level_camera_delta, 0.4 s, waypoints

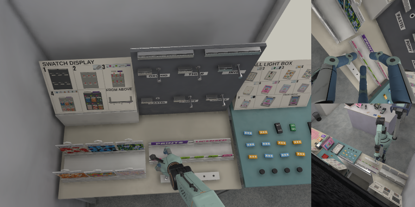R 48 1164 260, -18 87 46, 83 -12 54, 36, tips 0 -26 146, 23 13 147, -22 13 146. Base. Camera 1425, 0 91 41, 100 0 0

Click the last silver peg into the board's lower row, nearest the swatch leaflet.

R509634454449503482499t500500500i500500500m500500500 B500500500
